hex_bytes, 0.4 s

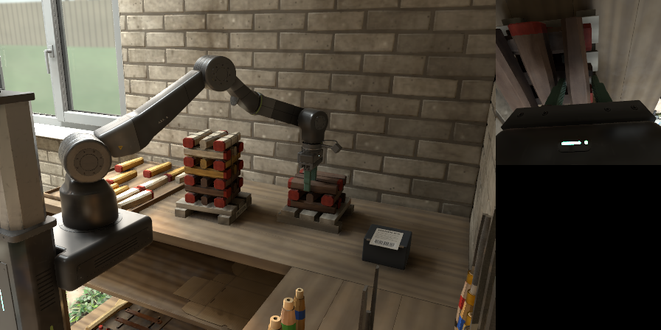R 217 487 1381, 0 100 0, -45 0 -89, 47. Base. Camera 625, 0 29 96, 100 -1 0

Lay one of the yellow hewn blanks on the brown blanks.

76F7D6536808828772922800800800
